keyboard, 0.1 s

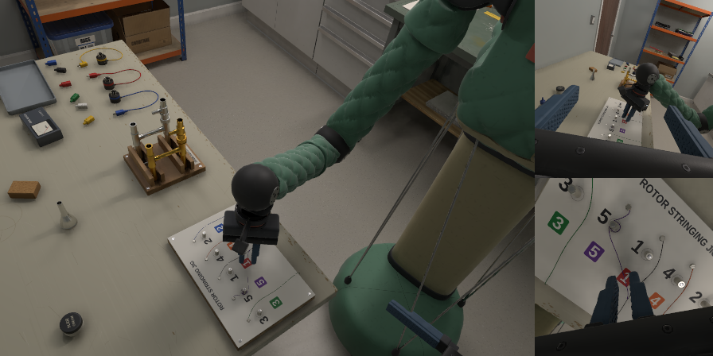R 29 776 459, 0 99 -13, -100 0 2, 15. L 180 514 189, -69 9 72, 71 -5 70, 110. Camera 1684, 7 74 67, 100 -9 0

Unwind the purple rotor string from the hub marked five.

R> d1 f2 i1
